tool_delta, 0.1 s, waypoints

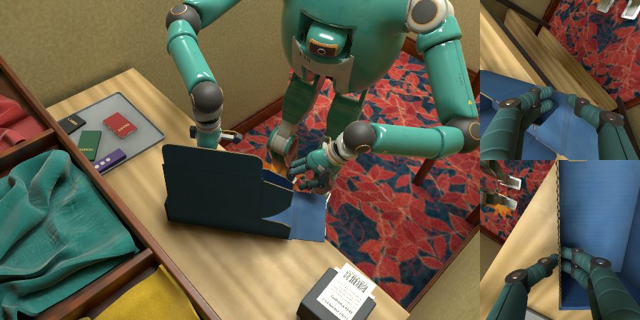R -59 840 671, 0 100 0, -13 0 -99, 0, tips 0 -8 144, 12 6 145, -12 5 146. L 177 877 638, -48 88 7, 87 48 -12, 19, tips 0 19 145, 12 -17 146, -12 -18 147. Base. Camera 1669, 2 77 63, 100 -2 0

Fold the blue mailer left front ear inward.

R500500509501500501500t500525485i500482491m500479489 L457475512500500500499t500499500i500500500m500501500 B500500500
